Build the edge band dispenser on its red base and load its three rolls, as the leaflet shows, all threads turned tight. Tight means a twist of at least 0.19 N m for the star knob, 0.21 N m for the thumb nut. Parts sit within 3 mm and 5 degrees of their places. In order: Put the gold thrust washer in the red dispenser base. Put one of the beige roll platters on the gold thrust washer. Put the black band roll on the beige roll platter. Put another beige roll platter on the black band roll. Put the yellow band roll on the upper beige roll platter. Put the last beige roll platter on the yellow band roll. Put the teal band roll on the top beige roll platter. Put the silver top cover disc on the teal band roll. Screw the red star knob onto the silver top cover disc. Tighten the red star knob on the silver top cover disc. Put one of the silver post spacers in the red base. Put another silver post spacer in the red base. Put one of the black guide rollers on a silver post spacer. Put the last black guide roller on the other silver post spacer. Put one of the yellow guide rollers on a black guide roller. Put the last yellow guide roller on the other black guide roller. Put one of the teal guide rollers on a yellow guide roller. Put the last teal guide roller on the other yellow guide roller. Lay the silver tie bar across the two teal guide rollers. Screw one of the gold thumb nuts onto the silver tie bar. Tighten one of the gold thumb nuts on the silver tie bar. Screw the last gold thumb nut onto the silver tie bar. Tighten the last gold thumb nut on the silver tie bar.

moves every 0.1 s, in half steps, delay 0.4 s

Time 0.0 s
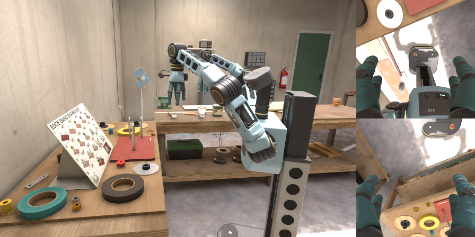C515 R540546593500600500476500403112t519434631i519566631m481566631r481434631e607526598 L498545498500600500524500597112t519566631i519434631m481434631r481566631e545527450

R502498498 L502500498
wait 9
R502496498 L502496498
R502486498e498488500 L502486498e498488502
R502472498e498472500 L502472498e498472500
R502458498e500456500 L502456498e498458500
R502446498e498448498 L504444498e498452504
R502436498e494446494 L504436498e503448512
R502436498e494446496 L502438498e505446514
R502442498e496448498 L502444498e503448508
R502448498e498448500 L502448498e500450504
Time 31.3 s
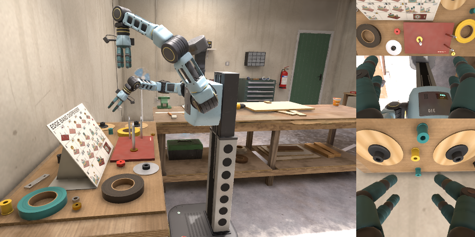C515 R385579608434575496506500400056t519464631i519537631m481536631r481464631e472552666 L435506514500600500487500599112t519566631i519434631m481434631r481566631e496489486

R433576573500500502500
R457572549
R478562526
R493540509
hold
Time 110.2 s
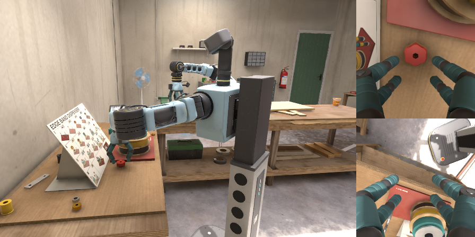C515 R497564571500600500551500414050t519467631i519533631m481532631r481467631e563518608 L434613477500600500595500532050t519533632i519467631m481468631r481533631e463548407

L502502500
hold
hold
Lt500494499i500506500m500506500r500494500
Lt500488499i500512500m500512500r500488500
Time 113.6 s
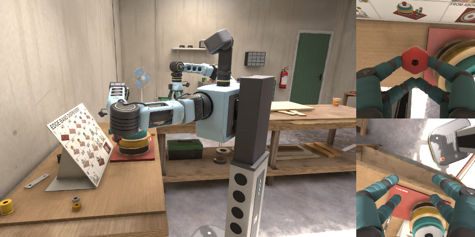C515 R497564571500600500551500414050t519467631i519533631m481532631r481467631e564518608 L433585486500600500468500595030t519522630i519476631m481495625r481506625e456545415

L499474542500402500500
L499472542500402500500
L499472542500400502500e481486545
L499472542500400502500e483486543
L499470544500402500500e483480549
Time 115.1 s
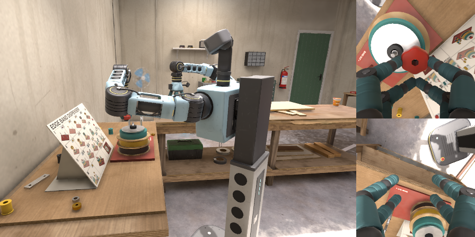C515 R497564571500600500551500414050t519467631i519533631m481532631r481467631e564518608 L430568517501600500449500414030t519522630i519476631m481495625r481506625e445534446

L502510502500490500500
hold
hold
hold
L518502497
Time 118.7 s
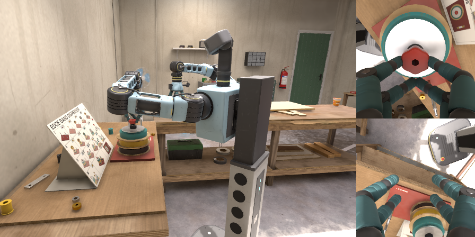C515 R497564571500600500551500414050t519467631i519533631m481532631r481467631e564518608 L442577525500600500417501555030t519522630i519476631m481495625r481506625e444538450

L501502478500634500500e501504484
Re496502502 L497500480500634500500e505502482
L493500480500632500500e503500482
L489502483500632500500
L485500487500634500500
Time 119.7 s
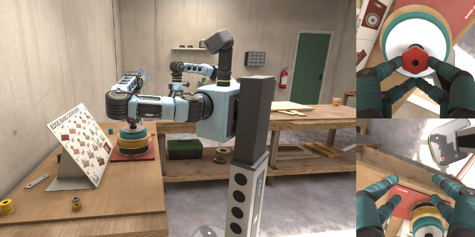C515 R497564571500600500551500414050t519467631i519533631m481532631r481467631e563518608 L442577517499600500588500548030t519522630i519476631m481495625r481506625e444541443

L485502511500632500500e499496510
L487502515500630500500e497500516
L491500517500622500500e497502518
L493500516500604500500e497504518
L497500512500568500500e499502510
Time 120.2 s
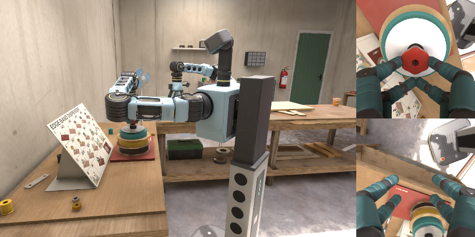C515 R497564571500600500551500414050t519467631i519533631m481532631r481467631e563518608 L438577517500600500587500450030t518522630i519476631m481495625r481506625e444542444

L500500506500534502500
hold
hold
hold
L502498502500498500500t500484495i500526490m500509496r500491496
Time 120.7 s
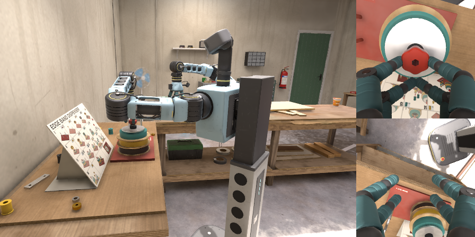C515 R497564571500600500551500414050t519467631i519533631m481532631r481467631e563518608 L435577520501600500528500404030t519522630i519476631m481495625r481506625e444543446

L502498502500494500500t500494499i500509498m500503499r500497499
L502496500500492500500t500501500i500499500m500499500r500501500
L502498500500488500500t500503500i500497500m500497500r500503500
L504498496500468500500t500504500i500495500m500495500r500505500
L507498491500440500500t500509500i500490500m500482504r500517504
L511498487500408500500t500510500i500494500m500480505r500519505
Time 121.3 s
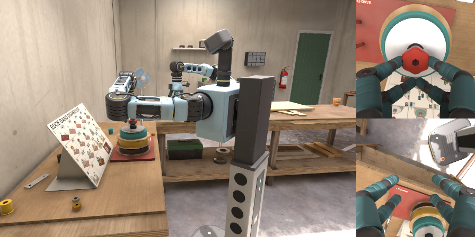C515 R497564571500600500551500414050t519467631i519533631m481532631r481467631e563518608 L435577520500600500527500404031t519524631i519476631m481494626r481507626e444542447

L515498485500382500500t500504500i500497500m500482504r500517504
L519498485500368500500t500499500m500488502r500511502
L521500489500364500500e501496492
L524500492500362500500e502494494
L524498498500362500500r500502500e502488496
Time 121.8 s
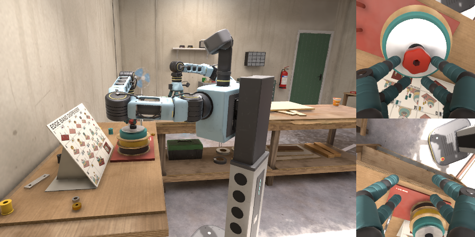C515 R497564571500600500551500414050t519467631i519533631m481532631r481467631e563518608 L436577519500600500564500423050t519534631i519468631m481478630r481523629e444542445

L524498502500362500500m500499500e500490504
L522498507500362500500
L521500511500362500500
L519500515500362500500
L513498517500362500500
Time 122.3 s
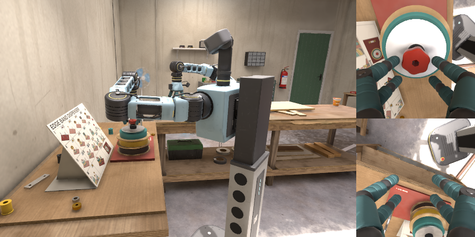C515 R497564571500600500551500414050t519467631i519533631m481532631r481467631e563519608 L441577517500600500599500517048t519532631i519468631m481469631r481531631e444541443

L509498519500364500500
L505498522500364500500
L501498522500362500500e499488520
L497498520500362500500
L493500518500362500500
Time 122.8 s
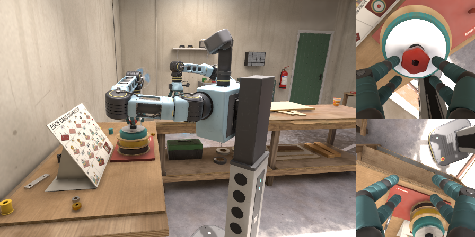C515 R497564571500600500551500414050t519467631i519533631m481532631r481467631e563518608 L444577520500600500534500594048t519532631i519468631m481469631r481532631e444540446

L489500515500362500500
L485500513500362500500
L483498509500362502500
L482498505500364502500
L480498499500364500500
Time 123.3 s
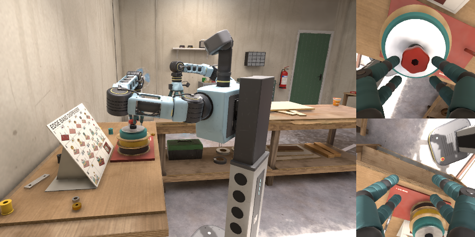C515 R497564571500600500551500414050t519467631i519533631m481532631r481467631e563519608 L443577524500600500435501576048t519532631i519468631m481469631r481532631e444538450

L480498495500364500500
L483498491500376500500e501490492
L487500491500394500500
L493500492500432500500
hold
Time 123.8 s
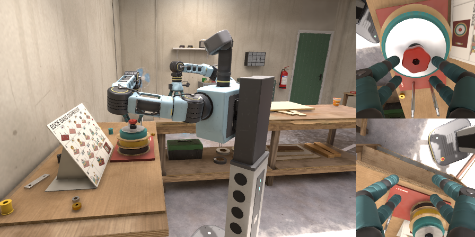C515 R497564571500600500551500414050t519467631i519533631m481532631r481467631e563519608 L439577526500600500402500481048t519532631i519468631m481469631r481532631e444538451

L502498498500490500500
L502498500
hold
Lt500494500i500506500m500505500r500495500
L502498500500502502500t500488500i500512500m500511500r500488500
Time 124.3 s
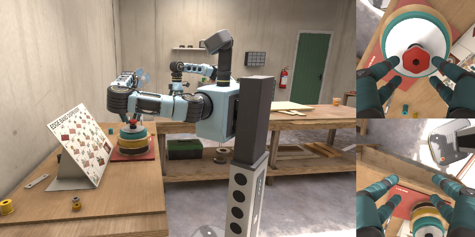C515 R497564571500600500551500414050t519467631i519533631m481532631r481467631e563518608 L436577525501600500430501429048t519532631i519468631m481469631r481532631e444536450

L504498500500504502500t500488500i500512500m500512500
L504498500500508500500t500498499i500504499m500504499r500496499
L504500500500512500500t500492497i500513496m500512496r500489496
L508500503500534500500t500483493i500526489m500523490r500477490
L510498505500560500500t500478491i500532485m500528486r500472486
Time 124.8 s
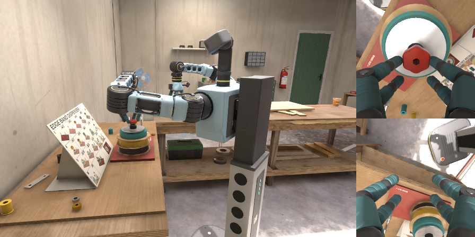C515 R497564571500600500551500414050t519467631i519533631m481532631r481467631e563518608 L436577525500600500429500429033t519525631i519476631m481477631r481523631e444536450

L516498507500592500500t500479492m500520490r500480490
L520498505500616500500t500476491i500535484m500515493r500485493
L524498502500630500500m500514493r500486493
L526498498500636500500
L524498494500638500500i500535483
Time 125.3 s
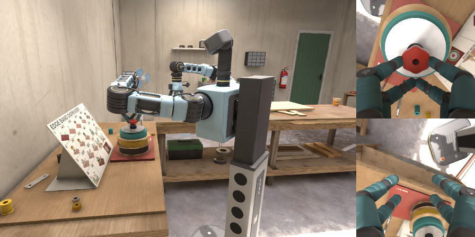C515 R497564571500600500551500414050t519467631i519533631m481532631r481467631e563518608 L438577526500600500410500457030t519523630i519477630m481495624r481506624e444537451

L523498488500638500500e500504494
L519498485500638500500e501498488
L517498483500638500500e501500484
L511498479500638500500
L507498478502638500500
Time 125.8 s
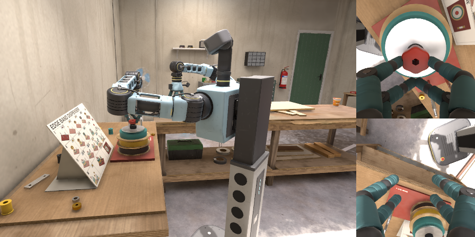C515 R497564571500600500551500414050t519467631i519533631m481532631r481467631e563518608 L442577525501600500416501555030t519523630i519477631m481495625r481506625e444539451

L503498478502638500500
L499498478500636500500
L493498480500636500500
L489498483500638500500
L485498485502638500500
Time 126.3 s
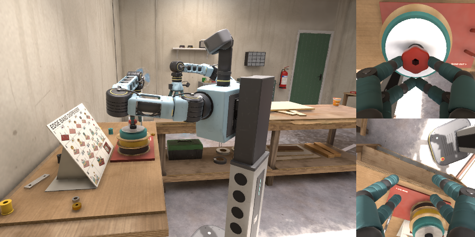C515 R497564571500600500551500414050t519467631i519533631m481532631r481467631e563518608 L445577521500600500507500600030t519523630i519477631m481495625r481506625e444540447

L483498489502638500500e501502492
L482498493502638500500e501500492
L480498499500638500500
L480498503500638500500
L480498507500638500500
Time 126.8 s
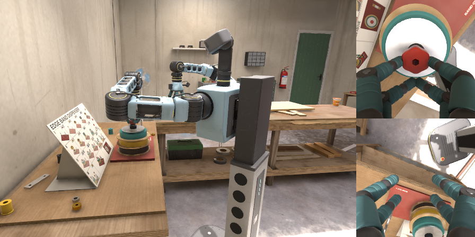C515 R497564571500600500551500414050t519467631i519533631m481532631r481467631e563518608 L442577517500600500590500544030t519523630i519477631m481495625r481506625e444542443

L483498513502638500500
L485498515502636500500
L491498517500624500500
L495498516500606500500
L499498512500568500500e499494512
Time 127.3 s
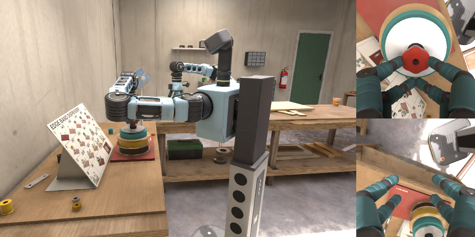C515 R497564571500600500551500414050t519467631i519533631m481532631r481467631e563518608 L437577517500600500582500443030t519523630i519477631m481495625r481506625e444543444

L502498506500534500500
hold
L504498502
hold
Lt500482494i500528488m500511494r500489494
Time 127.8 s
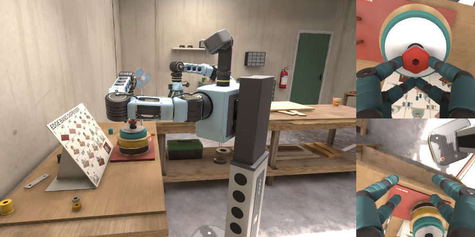C515 R497564571500600500551500414050t519467631i519533631m481532631r481467631e563518608 L435577520500600500527500404030t519523630i519477631m481495625r481506625e444542446

L504498500500496500500t500494498i500510497m500504498r500496498
L504498500500494500500t500501500i500499500m500499500r500501500
L504498500500492500500t500503500i500497500m500497500r500503500
L504498500500488500500t500504500i500495500m500495500r500505500
L506498496500468500500t500510500i500490500m500482504r500517504
L507498491500440500500i500493501m500480505r500520505
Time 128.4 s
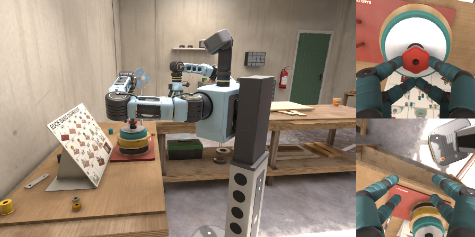C515 R497564571500600500551500414050t519467631i519533631m481532631r481467631e563518608 L435577520500600500527500404032t519524630i519476631m481494625r481507625e444542446

L511500485500408500500t500503500i500497500m500482504r500518504
L513500483500382500500m500489502r500511502
L519500485500368500500t500498501m500494501r500506501
L521498489500364500500m500496501
L524498494500362500500r500502501
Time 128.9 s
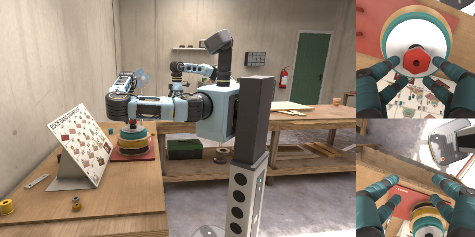C515 R497564571500600500551500414050t519467631i519533631m481532631r481467631e563518608 L436577519500600500557500418050t519534630i519468631m481475630r481525630e444542445

L524498498500362500500e500494502
L524498502500362500500e500490502
L522498507500362500500e499492510
L521498511500362500500e499492510
L517500515500362500500e497494518
